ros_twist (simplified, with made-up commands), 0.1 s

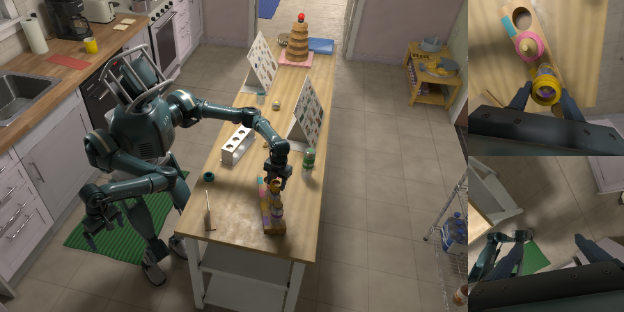R 350 -395 254, 0 -1 -100, 16 -99 1, 110. L 579 266 181, 0 0 -100, 99 16 0, 55. Base. Camera 1183 -608 1297, -52 53 -67, 72 70 0

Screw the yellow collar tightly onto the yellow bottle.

right_twist: {linear: {x: 0.000, y: 0.000, z: 0.000}, angular: {x: 0.00, y: 0.00, z: 0.00}}
right_gripper: {position: 0.110}
left_twist: {linear: {x: -0.006, y: 0.004, z: -0.046}, angular: {x: 0.00, y: 0.00, z: 0.00}}
left_gripper: {position: 0.044}
cmd_vel: {linear: {x: 0.000, y: 0.000}, angular: {z: 0.00}}
